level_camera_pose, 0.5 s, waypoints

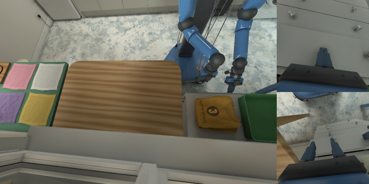R 363 873 369, -1 99 -11, 100 0 -7, 50. L 578 967 293, -5 71 -70, 100 0 -8, 1. Base. Camera 1028, -11 94 32, 99 12 0
R591718342499599489600500493050 L645742323495571430600500492001 B500500500

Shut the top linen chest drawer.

L644742318495571429600500492006
